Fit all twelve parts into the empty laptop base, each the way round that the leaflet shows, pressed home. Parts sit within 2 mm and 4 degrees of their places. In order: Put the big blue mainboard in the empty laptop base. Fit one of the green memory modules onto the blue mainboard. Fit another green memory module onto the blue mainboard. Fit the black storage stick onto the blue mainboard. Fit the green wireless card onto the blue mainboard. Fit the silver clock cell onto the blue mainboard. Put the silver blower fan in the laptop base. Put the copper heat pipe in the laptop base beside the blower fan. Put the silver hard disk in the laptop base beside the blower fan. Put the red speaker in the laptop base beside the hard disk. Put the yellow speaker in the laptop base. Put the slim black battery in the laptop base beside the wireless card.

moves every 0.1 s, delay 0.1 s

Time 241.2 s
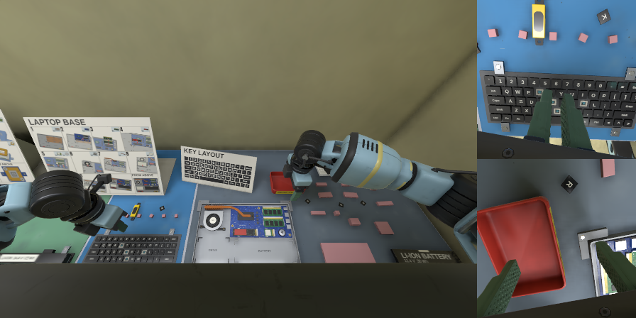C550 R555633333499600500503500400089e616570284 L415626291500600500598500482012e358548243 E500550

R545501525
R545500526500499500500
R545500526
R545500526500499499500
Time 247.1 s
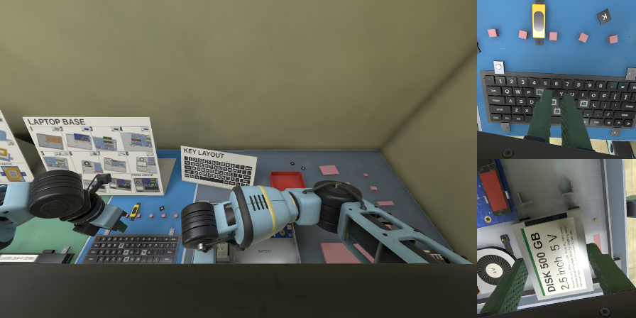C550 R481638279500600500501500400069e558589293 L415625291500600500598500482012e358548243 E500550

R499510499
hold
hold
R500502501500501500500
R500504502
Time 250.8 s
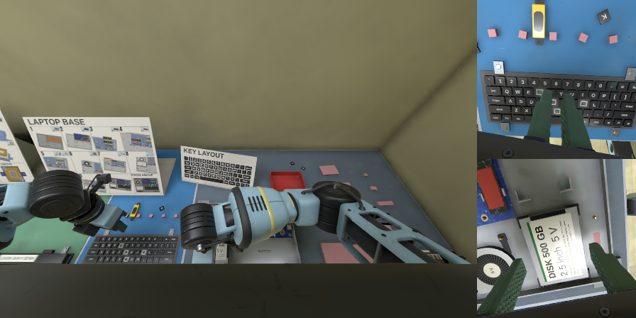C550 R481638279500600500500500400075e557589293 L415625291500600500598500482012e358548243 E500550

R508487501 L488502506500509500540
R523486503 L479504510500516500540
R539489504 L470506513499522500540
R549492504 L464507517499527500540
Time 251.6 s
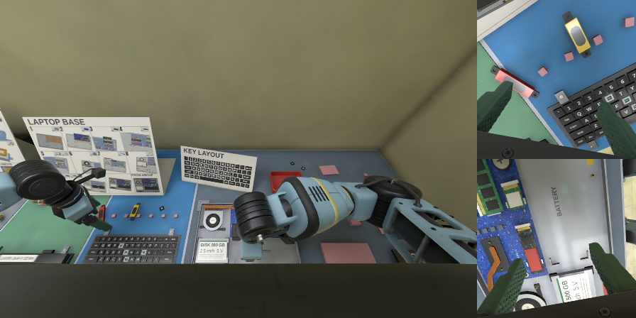C550 R512630282499600500500500400075e585584293 L391630302501600499568499427100e357547238 E500550

R554496505 L468509515500525500500
R554496505 L480510510500516501500
R554496505 L491511504500507501500
R553495505 L498507500
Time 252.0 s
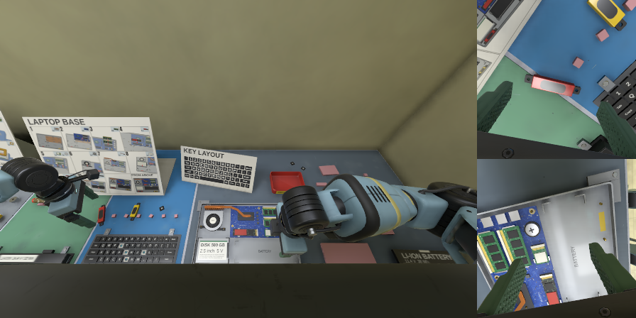C550 R538628284499600500500500400075e616576281 L379635308500600499542499409100e357548241 E500550

R553495505 L500502500
R553496505 L500500500501500500500
R553496505
R553495505
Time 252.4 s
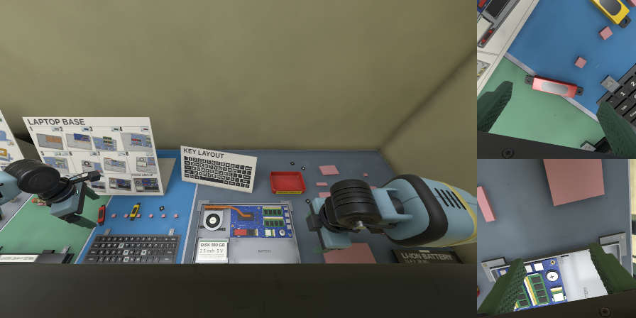C550 R559626287499600500500500400075e631567268 L379636308500600500542500409100e357549241 E500550

R554495505
R554496505
R553496505
R550496505
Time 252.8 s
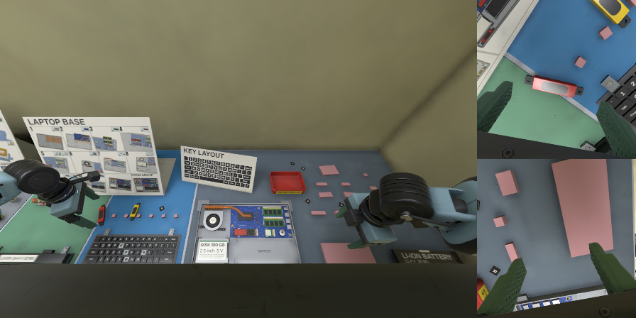C550 R583624289499600500500500400075e644555248 L379636308500600500542500409100e357548240 E500550

R545497504
R531502503
R516507502
R507506501
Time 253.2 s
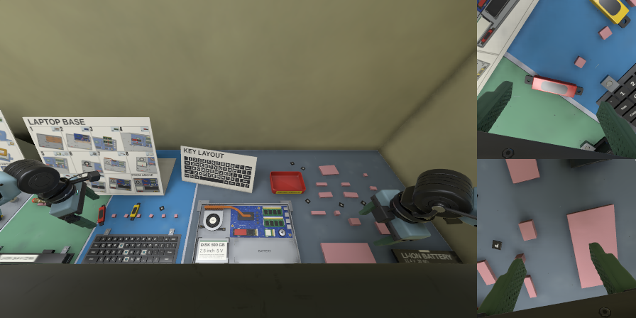C550 R599624291499600500500500400075e648547235 L379636308500600500542500409100e357548240 E500550

R502502500
hold
hold
hold
hold
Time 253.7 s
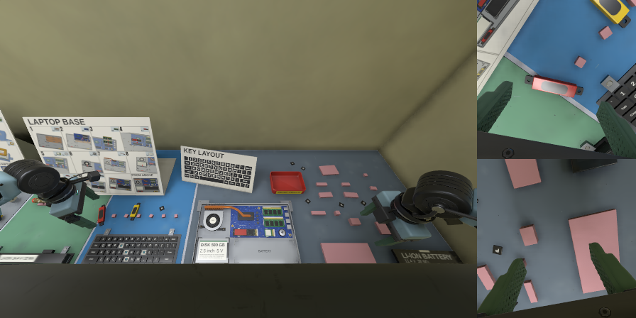C550 R600625291500600500500500400075e648547234 L379636308500600500542500409100e357548240 E500550

hold
R499500500
hold
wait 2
L500507501500501500468e501499505
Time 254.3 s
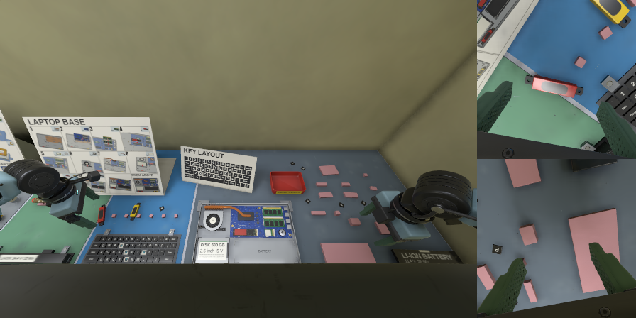C550 R600625291500600500500500400075e648547234 L379636308500600500542500409100e357548240 E500550

L499514502500501499500
L499515502
L499515500
L500511501
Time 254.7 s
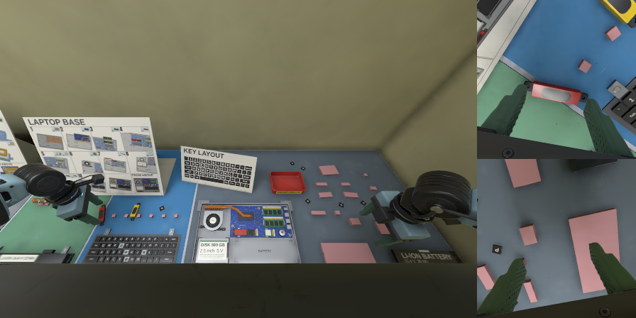C550 R600625291500600500500500400075e648547234 L379642309501600500541499409068e358549243 E500550

L500508500
L500504500
hold
hold
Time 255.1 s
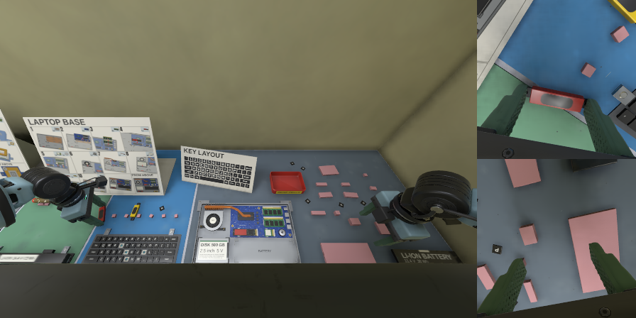C550 R600625291500600500500500400075e648547234 L379645309501600500541499409068e358550244 E500550

L500500500500500500486
hold
hold
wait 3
L501493500
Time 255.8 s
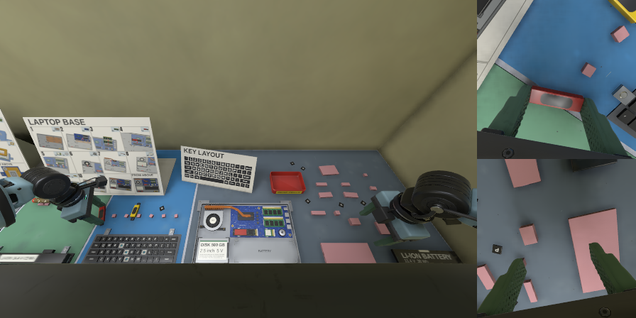C550 R600625291500600500500500400075e648547234 L379645309501600500541499409059e358550244 E500550

L503484499
L511475496500499500500
L521472492500496500500
L534481490499491500500
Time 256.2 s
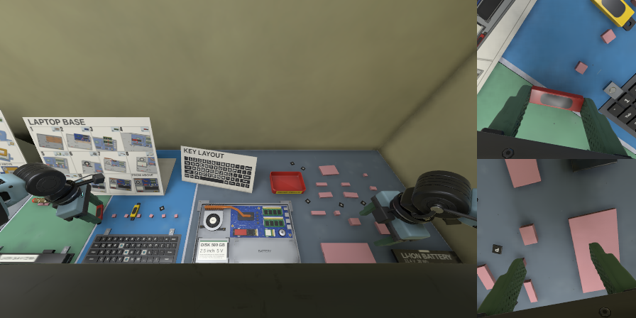C550 R600625291500600500500500400075e648547234 L381638308501600500542500409059e358549242 E500550

L543493487499487500500
L548499486500486500500
L549500485500485500500
L549501485499485500500e506503521
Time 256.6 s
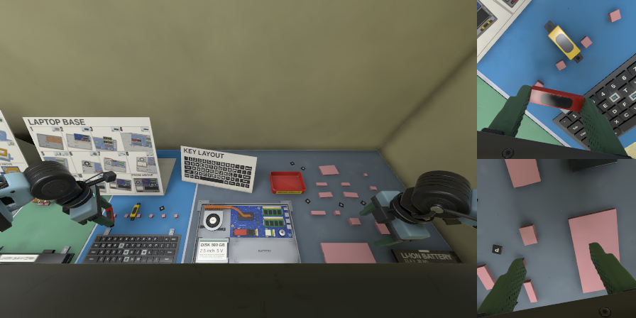C550 R600625291500600500500500400075e648547234 L399633302501600500557500418059e358549242 E500550

L549501485500485500500e508505524
L549500486500484500500
L549501485500484500500
L549500486500485500500
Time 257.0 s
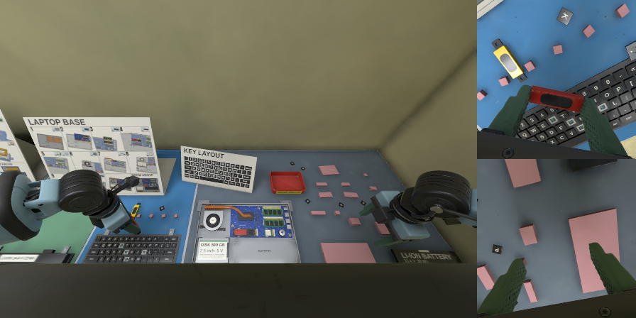C550 R600625291500600500500500400075e648547234 L420633296501600500574500433059e361552252 E500550

L548500486500485500500
L548500486500485501500e524515538
L549500485500485500500e529517539
L549500485500485500500e533520537
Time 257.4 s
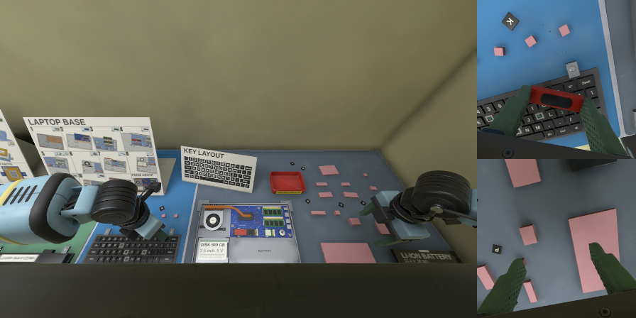C550 R600625291500600500500500400075e648547234 L442633289500600500588500452059e370558268 E500550

L547501483500484500500e537523534
R500500500 L546500479500484500500e540524530
L544501474500485500500e543526526
L541500471501485500500e544527521
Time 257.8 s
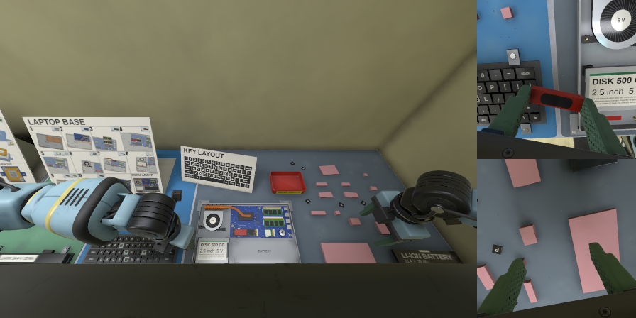C550 R600625291500600500500500400075e648547234 L463633280500600500597500474059e386568283 E500550

L537502469500485500500e544528515
L530508474500488500500
L522515481500491500500
L512518489500495500500
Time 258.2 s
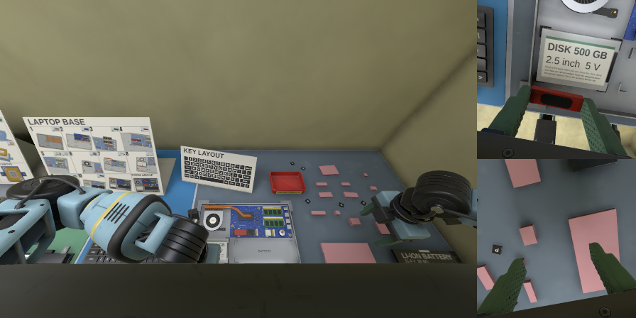C550 R600625291500600500500500400075e648547234 L479634268500600500600500495059e405580290 E500550

L504516496
L500509499
hold
hold
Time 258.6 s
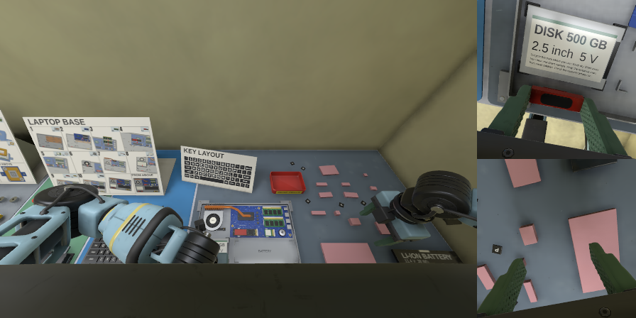C550 R600625291500600500500500400075e648547234 L483640265500600500600500500059e408586288 E500550

L500500500
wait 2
L499502500500499500500
L499503500499498499500
L499504500
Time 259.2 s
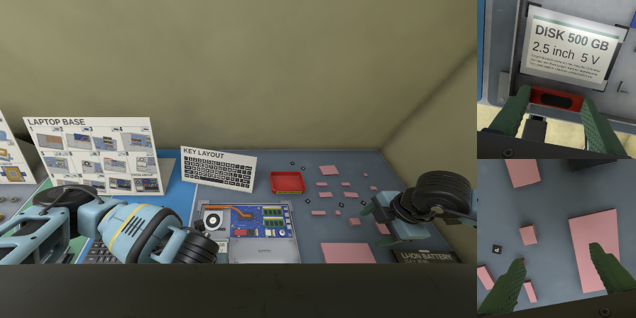C550 R600625291500600500500500400075e648547234 L482641265500600499600500501059e408586288 E500550

L499504500
L500504500
L500504500
hold
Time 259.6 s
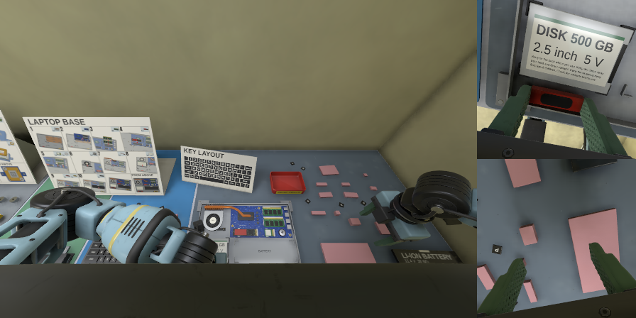C550 R600625291500600500500500400075e648547234 L482643265501600499600499501059e407586287 E500550

hold
L500502500500500501510
L500502500500500501505
L502501500
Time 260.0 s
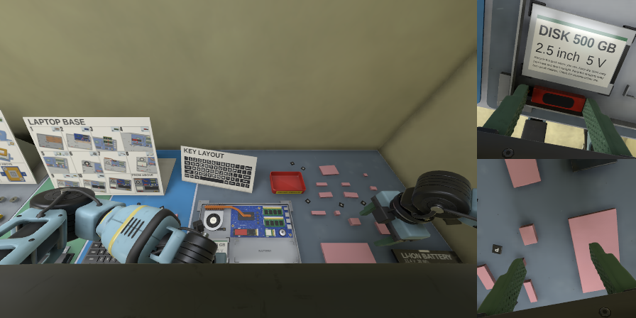C550 R600625291500600500500500400075e648547234 L482643265501600499600499501069e407586287 E500550

L500496500
L500490500
L500486501
L501485500
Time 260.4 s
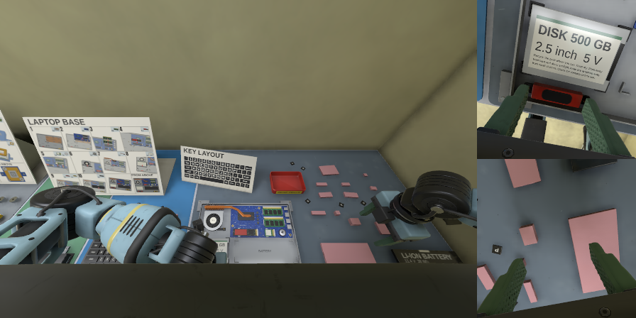C550 R600625291500600500500500400075e648547234 L482640265500600499600500501064e407586288 E500550

L500491500
L500497500
Le500496502
hold
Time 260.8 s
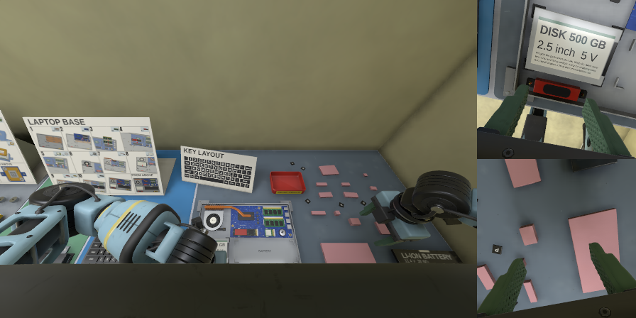C550 R600625291500600500500500400075e648547234 L482637265500600499600500501064e408585289 E500550

hold
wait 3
L500500499
hold
hold
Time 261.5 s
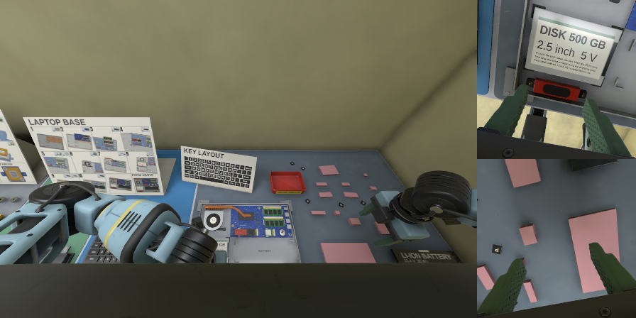C550 R600626291500600500500500400075e648547234 L482637265500600499600500501064e408584289 E500550

hold
L497495502500500500520
L493489505500499500500
L485490516500492500500
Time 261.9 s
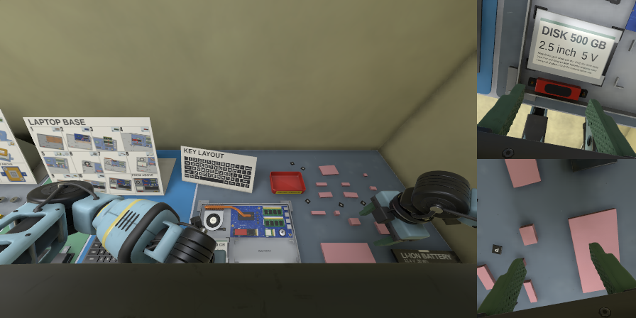C550 R600626291500600500500500400075e648547234 L481635266500600499600500502084e406582289 E500550

L477494528500484500500
L469497532500478500500
L463499531501474500500
L459500527501473500500e458483475
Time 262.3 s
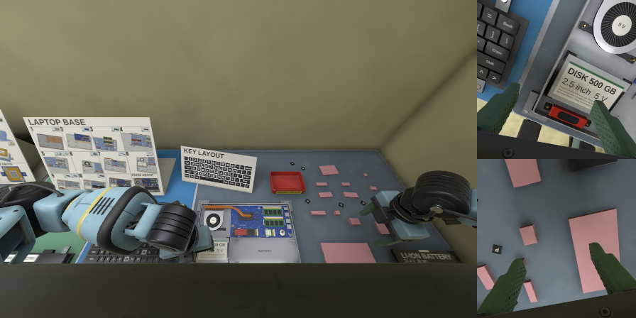C550 R600626291500600500500500400075e648547234 L470633277501600499596500528084e395578285 E500550

L457500524500473500500e461481473
L456500523500474500500e464482470
L455500523500474500500e469482470
L455500523500474501500
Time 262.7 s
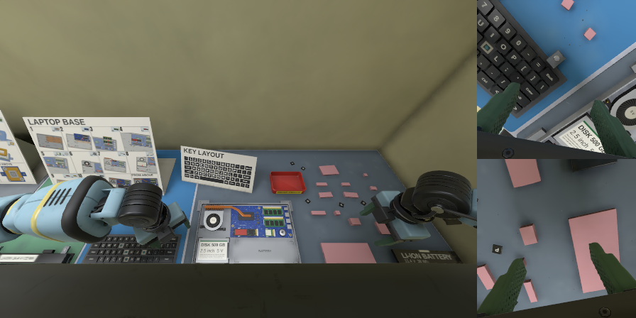C550 R600625291500600500500500400075e648547234 L451633288501600499577500564084e377570273 E500550

L456499523501474501500
L456500523501474500500
L456500523500474500500
L456500523500474501500
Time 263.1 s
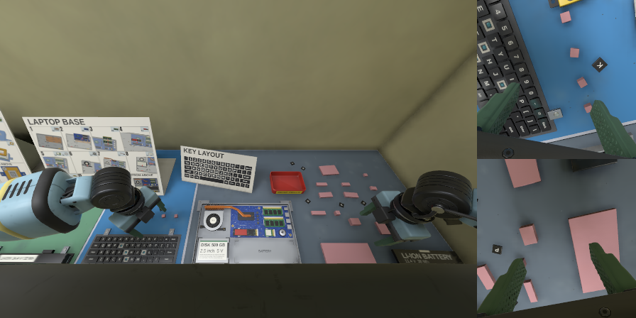C550 R600625291500600500500500400075e648547234 L431633299501600499546500589084e367563260 E500550

L456500523501474501500
L459500521501475500500
L464501518500478500500
L476506512500486501500
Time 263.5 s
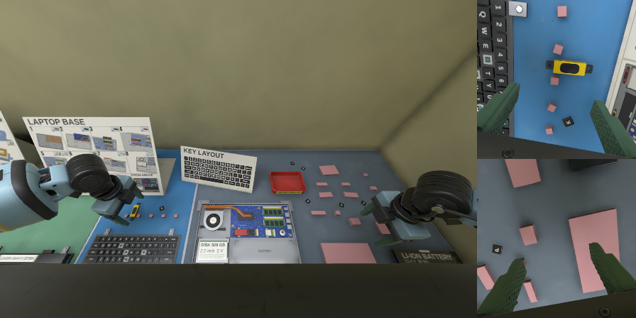C550 R600625291500600500500500400075e648547234 L412633309501600500508500600084e362559253 E500550

L489510506500494501500
L497507502
hold
hold
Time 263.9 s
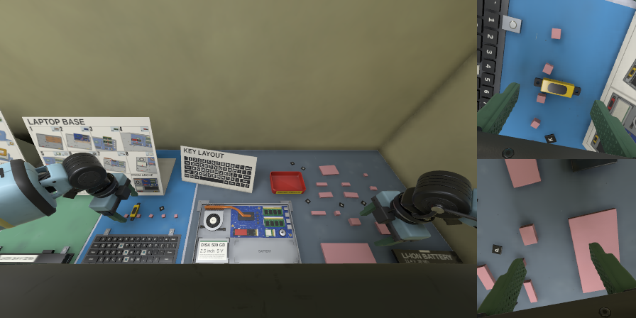C550 R600625291500600500500500400075e648547234 L408636311500600499499501600084e362559252 E500550

L500507500500500500468e501499502
L500514501
L501516502
L501515500
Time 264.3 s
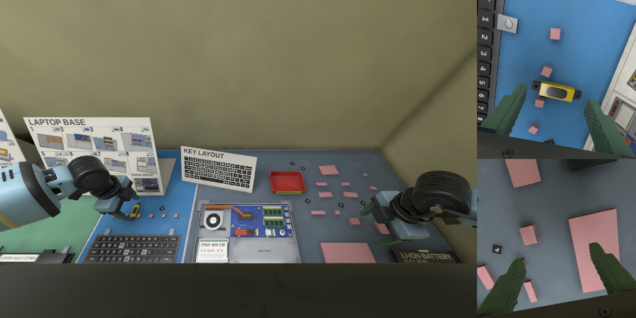C550 R600626291500600500500500400075e648547234 L408640312500600499499501600061e363560253 E500550

L500511500
L500508500
L500504500
hold
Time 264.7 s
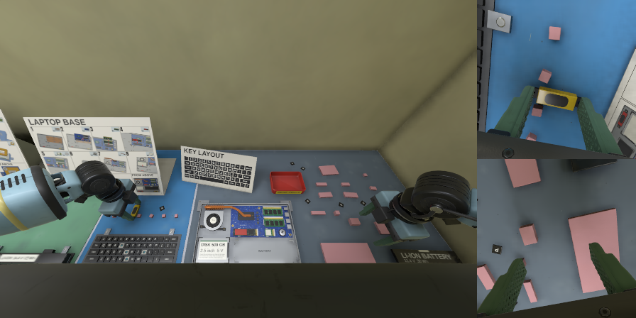C550 R600626291500600500500500400075e648547234 L408645312500600499499501600052e364562254 E500550

hold
L500500500500500500486
hold
hold
hold
